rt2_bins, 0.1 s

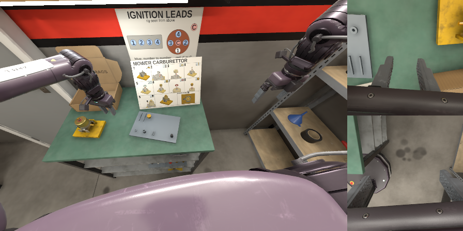R 390 -474 267, 0 0 -100, 0 -100 0, 110. L 556 257 129, 0 1 -100, 39 92 0, 37. Base. Camera 127 -14 632, 56 -11 -82, -18 -98 0

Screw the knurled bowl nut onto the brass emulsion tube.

0 128 128 128 128 128 128 0 129 111 122 127 127 131 168 128 128 128
